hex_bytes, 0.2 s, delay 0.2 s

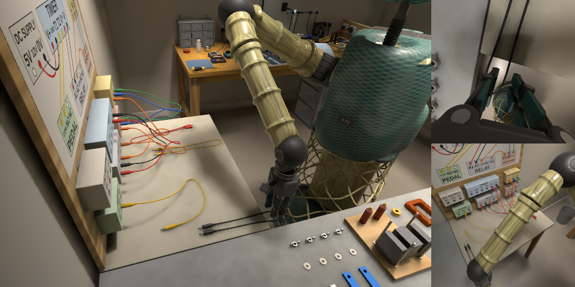R 212 656 530, -1 100 0, -29 0 96, 28. Base. Camera 676, 2 61 80, 100 -3 0

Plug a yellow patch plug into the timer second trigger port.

80480175C800800800C78800800800
